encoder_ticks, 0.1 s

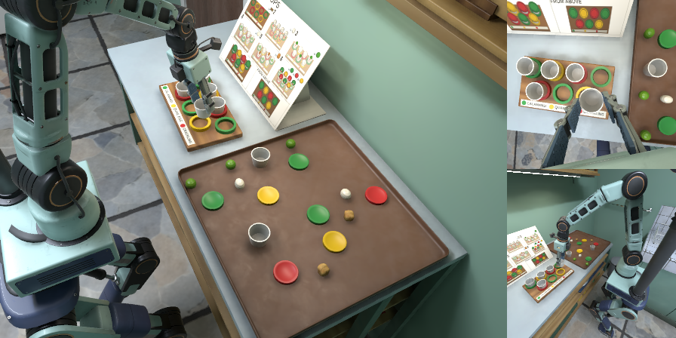R joints -25 12 4 115 -5 41 13, 440 218 131, 20 7 -98, 33 -94 0, 49. Torso joints 289. Base. Camera 135 -652 918, 31 57 -76, 89 -45 4
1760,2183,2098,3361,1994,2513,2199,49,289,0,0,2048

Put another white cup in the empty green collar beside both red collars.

1712,2222,2117,3309,1973,2529,2249,45,289,0,0,2048
